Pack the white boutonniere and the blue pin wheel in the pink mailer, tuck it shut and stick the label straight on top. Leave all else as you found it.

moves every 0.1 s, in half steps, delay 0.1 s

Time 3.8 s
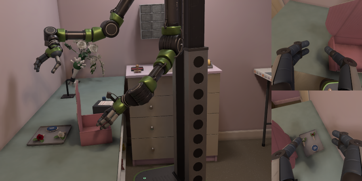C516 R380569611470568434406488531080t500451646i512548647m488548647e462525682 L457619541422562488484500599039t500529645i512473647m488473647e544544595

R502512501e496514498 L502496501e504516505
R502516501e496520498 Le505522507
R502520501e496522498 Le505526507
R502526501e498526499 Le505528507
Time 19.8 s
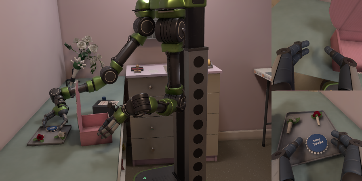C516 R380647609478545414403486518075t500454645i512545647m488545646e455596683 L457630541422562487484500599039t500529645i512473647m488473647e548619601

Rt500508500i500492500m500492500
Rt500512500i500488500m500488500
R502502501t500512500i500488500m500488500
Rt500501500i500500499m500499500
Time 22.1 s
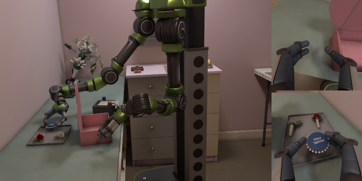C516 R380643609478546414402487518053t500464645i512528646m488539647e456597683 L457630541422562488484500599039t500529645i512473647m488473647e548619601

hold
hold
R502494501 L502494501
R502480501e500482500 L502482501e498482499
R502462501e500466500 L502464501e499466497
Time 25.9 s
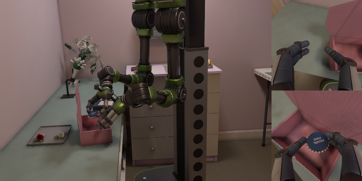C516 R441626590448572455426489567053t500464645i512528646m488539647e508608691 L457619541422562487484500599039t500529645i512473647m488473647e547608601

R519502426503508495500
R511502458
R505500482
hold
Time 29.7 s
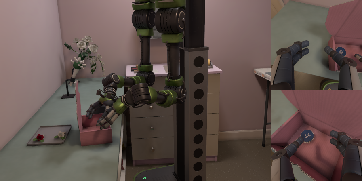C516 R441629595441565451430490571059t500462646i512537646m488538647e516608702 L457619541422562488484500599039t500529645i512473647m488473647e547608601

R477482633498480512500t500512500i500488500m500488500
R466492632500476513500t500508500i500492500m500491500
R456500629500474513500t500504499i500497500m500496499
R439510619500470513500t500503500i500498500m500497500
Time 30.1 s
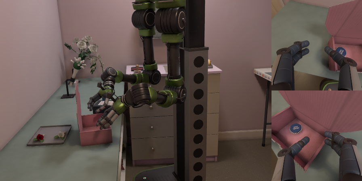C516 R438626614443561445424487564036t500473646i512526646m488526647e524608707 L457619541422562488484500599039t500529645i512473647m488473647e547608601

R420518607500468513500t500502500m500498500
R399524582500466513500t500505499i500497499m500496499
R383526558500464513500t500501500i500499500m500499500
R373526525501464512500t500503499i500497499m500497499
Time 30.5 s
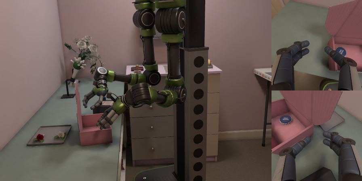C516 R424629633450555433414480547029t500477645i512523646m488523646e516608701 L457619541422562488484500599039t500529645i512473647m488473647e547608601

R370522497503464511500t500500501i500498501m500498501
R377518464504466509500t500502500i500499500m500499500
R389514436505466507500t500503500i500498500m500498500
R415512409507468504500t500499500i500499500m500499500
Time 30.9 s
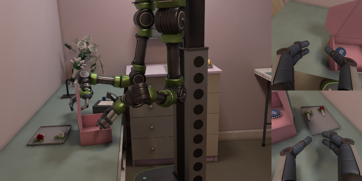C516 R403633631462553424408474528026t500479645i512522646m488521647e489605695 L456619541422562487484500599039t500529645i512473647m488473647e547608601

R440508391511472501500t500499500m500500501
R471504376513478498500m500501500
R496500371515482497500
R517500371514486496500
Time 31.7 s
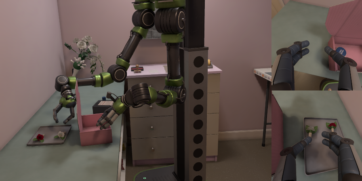C516 R397636594480563425403474504026t500478645i512521646m488521646e468592675 L457619541422562488484500599039t500529645i512473647m488473647e548608601

R508498486
hold
hold
hold
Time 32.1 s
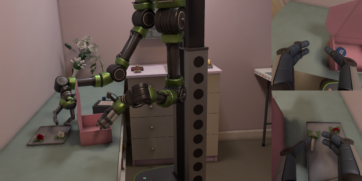C516 R398635591480564426403475504026t500478645i512521646m488521646e468592674 L457619541422562488484500599039t500529645i512473647m488473647e548608601

R501514498498500495500
R498532495498502490500
R498548492498502487500
R497554489496504486500
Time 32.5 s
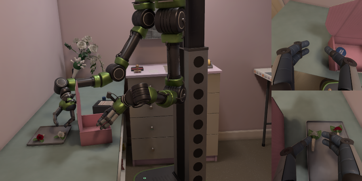C516 R398640590482564425402479505026t500478645i512521646m488521646e466590673 L457619541422562488484500599039t500529645i512473647m488473647e548608601

R498550490496502486500
R498540492497502489500
R500524496499502493500
hold
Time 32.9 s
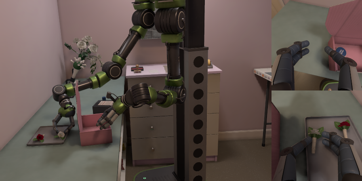C516 R397647588486564424401486506026t500479645i512521646m488521646e461586671 L457619541422562488484500599039t500529645i512473647m488473647e548608601

hold
Rt500503501i500496500m500496500
Rm500495500
Rt500504500i500496500
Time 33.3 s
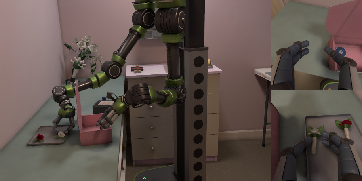C516 R397647588486564425401486507021t500481645i512519646m488519647e461586671 L457619541422562488484500599039t500529645i512473647m488473647e548608601

Rt500505500i500495500m500495500
Rt500505500m500495500
Ri500495500m500495500
Rt500504500i500495500m500494500
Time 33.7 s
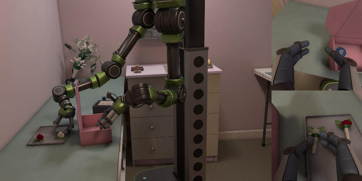C516 R397648588486564425401486507013t500485645i512515647m488515647e461586671 L457619541422562488484500599039t500529645i512473647m488473647e548608601

Rt500504500i500495500
Rt500504499i500497499m500496499
Rt500506498i500496498m500495498
Ri500496498m500494498
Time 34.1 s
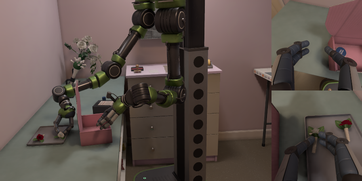C516 R397647588486564425401486507008t500487645i512512647m488513647e461586671 L457619541422562488484500599039t500529645i512473647m488473647e548608601

hold
hold
R502500501496490512500
R503500499493482521500
R502500501493482521500
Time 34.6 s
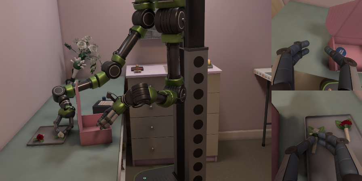C516 R397648588486563424401484504007t500488645i512512646m488512647e461586671 L457619541422562488484500599039t500529645i512473647m488473647e548608601

R502500501
hold
R502500501
hold
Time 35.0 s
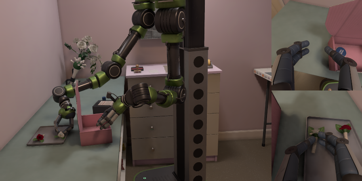C516 R397647588487560421403476499006t500489645i512512646m488512647e461586671 L457619541422562488484500599039t500529645i512473647m488473647e548608601

R502500501500500500500
R502498501
R502492501e496488498 L502500501e502492501
R502482501e496480498 Le503482504
R502472501e496468498 Le503470506
R502462501e496460498 Le505462507
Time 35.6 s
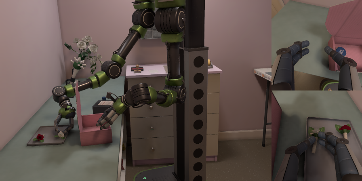C516 R398647588487560421403477498006t500489645i512512646m488512647e461585671 L457619541422562488484500599039t500529645i512473647m488473647e548607601

R502454501e496454498 Le505456507
R502450501e496448498 Le505452507
R502448501e496446498 Le503448506
R501450503e496446498 Le504448505
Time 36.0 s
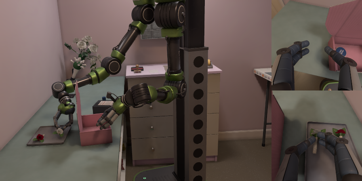C516 R398640588487560421403476498005t500489645i512510646m488512647e461578671 L457619541422562488484500599039t500529645i512473647m488473647e548600603

R501452503e496450498 Le503452504
R501458503e496456498 Le501458503
R502464501e496462498 L501498503e502466501
R502472501e496472498 Le500474500
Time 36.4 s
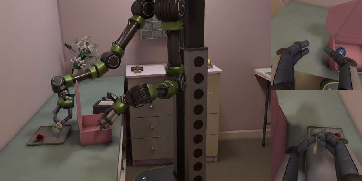C516 R397631588487560421403476498005t500489645i512510646m488512647e461569671 L457619541422562488484500599040t500529645i512473647m488473647e549591604

hold
hold
hold
L502496501
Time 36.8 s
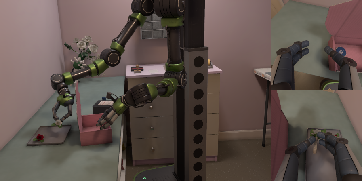C516 R397629588487560421403476498005t500489645i512510646m488512647e461567671 L457619541422562488484500599040t500529645i512473647m488473647e549589604

hold
hold
hold
R500496516500502500500
R496494534502504501500
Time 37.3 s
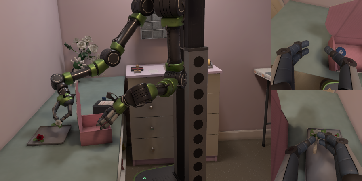C516 R397629588487560421403476498005t500489645i512510646m488512647e461567671 L457619541422562488484500599040t500529645i512473647m488473647e549589604

R489492562504508502500
R485490583506510506500
R481486603508512506500
R484486616509516505500
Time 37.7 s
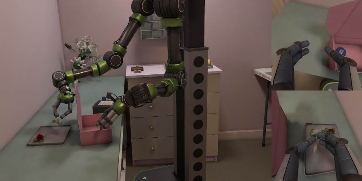C516 R395628600481562424403474503005t500489645i512510646m488512647e466573678 L457619541422562488484500599040t500529645i512473647m488473647e549589604

R490484624509520505500
R504484624510524503500
R524482621511528501500
R543482616512532499500
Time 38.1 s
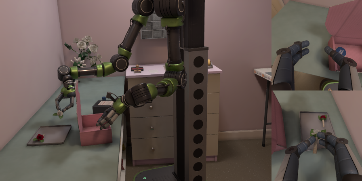C516 R394625620471566431405472514005t500489645i512510646m488512647e476580688 L457619541422562488484500599040t500529645i512473647m488473647e549589604

R564480605513536498500
R582480593514540496500
R598478575513544493500
R609478558512546490500
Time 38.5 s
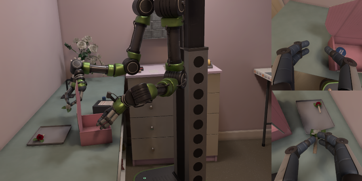C516 R406622637458571444409472532005t500489645i512510646m488512647e496588695 L457619541422562488484500599040t500529645i512473647m488473647e549589604

R615476532510548490500
R616474508508548489500
R612474476506548489500
R604476449503548490500
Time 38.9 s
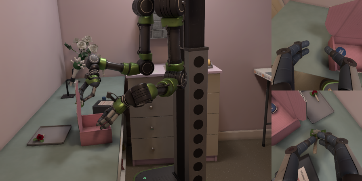C516 R424619640450577461420475555005t500489645i512510646m488512647e517590701 L457619541422562488484500599040t500529645i512473647m488473647e549589604

R586480419499546493500
R567486400497544496500
R548492385496542498500
R534502377496540498500
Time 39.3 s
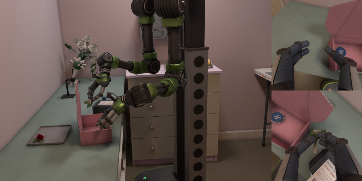C516 R436616625443579475436477574005t500489645i512510646m488512647e521589705 L457619541422562487484500599040t500529645i512473647m488473647e549589604

R524516374494540499500
R518532378493540501500
R515556390495542502500
R513576407495544502500
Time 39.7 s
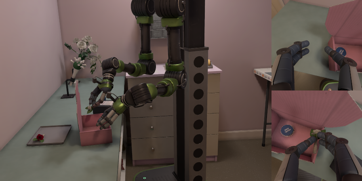C516 R439621605439578488455479587005t500489645i512510646m488512647e513590698 L457619541422562487484500599040t500529645i512473647m488473647e549589604

R509596432495542504500
R505606457495538509500
R502600479496528512500
R501586494497520514500
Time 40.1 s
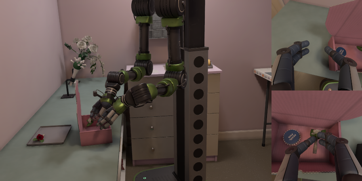C516 R440635596435576499475480595005t500489645i512510646m488512647e510589691 L457619541422562488484500599040t500529645i512473647m488473647e549589604

R500558500497512510500
R501534503498506508500
R500516504
R500510504501502503500
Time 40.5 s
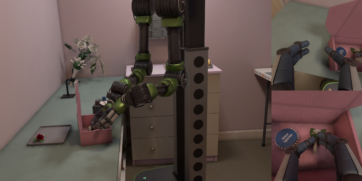C516 R440644596431572503483480596005t500489645i512510646m488512647e510589689 L457619541422562488484500599040t500529645i512473647m488473647e549589604

hold
hold
hold
Rm500496498
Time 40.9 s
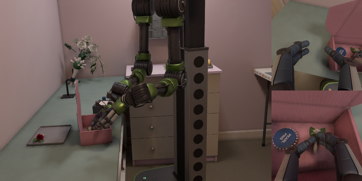C516 R440645596431572504484479596005t500489645i512510646m488512647e510589689 L457619541422562488484500599040t500529645i512473647m488473647e549589604

Rt500499500i500503501m500500499
Rt500491500i500510501m500507499
Rt500486501i500514501m500512500
Rt500486500i500512500m500512499
Rt500491500i500508500m500508500
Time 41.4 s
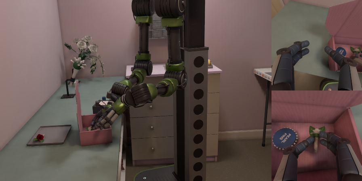C516 R440645596431572504484479596023t500479646i512520647m488520647e510589689 L457619541422562488484500599040t500529645i512473647m488473647e549589604

Rt500497500
Rm500501500
hold
hold
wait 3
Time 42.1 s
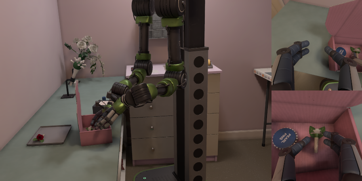C516 R440645596431572504484479596034t500474646i512525647m488525646e510589689 L457619541422562488484500599040t500529645i512473647m488473647e549589604

hold
R502496501
R504482502499502502500
R505460503496504503500
R507432513495500504500
R506412528494496506500t500497500i500503500m500503500
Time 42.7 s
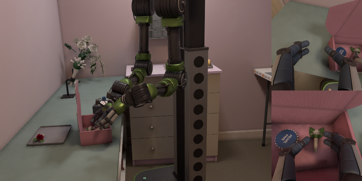C516 R440640596430571504485480597034t500474646i512525647m488525646e511589690 L457619541422562488484500599040t500529645i512473647m488473647e549589604

R499408556491488509500
R492416584490482510500
R486430603487478511500
R484438611485476510500
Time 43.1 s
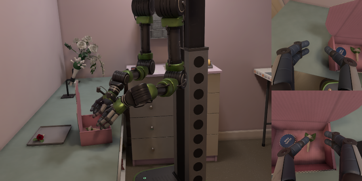C516 R439626607427568494478484596040t500471646i512528647m488528647e517590704 L457619541422562488484500599040t500529645i512473647m488473647e549589604

R484444611485478510500
R485448605486480509500
R487456588487484507500
R489466567490486506500
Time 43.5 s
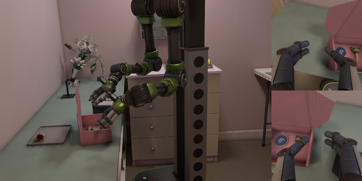C516 R437619623425564481467490594040t500471646i512528647m488528647e526588715 L457619542422562488484500599040t500529645i512473647m488473647e549589604

R494478540
hold
hold
hold
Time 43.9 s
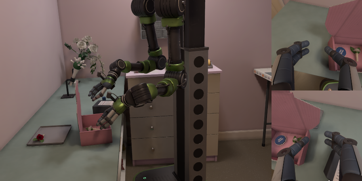C516 R436615629425561475463493593040t500471646i512528647m488528647e534586718 L457619541422562488484500599040t500529645i512473647m488473647e549589604

hold
B498503499
B494511497
B487523493
B480535489
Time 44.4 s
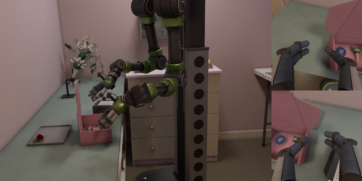C516 R437615628425562475464493593040t500471646i512528647m488528647e538586715 L458619541422562488485500599040t500529645i512473647m488473647e552589600

R508496493 B475546486
B472553485
B470556484
B469556483
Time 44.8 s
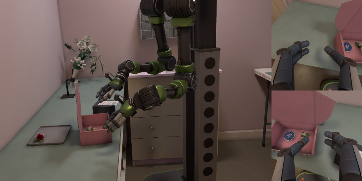C516 R452615616424561478467493594040t500471646i512528647m488528647e557586698 L469619527422562491488500599040t500529645i512473647m488473647e566589583

B471554483
B474548485
B478539488
B484528492
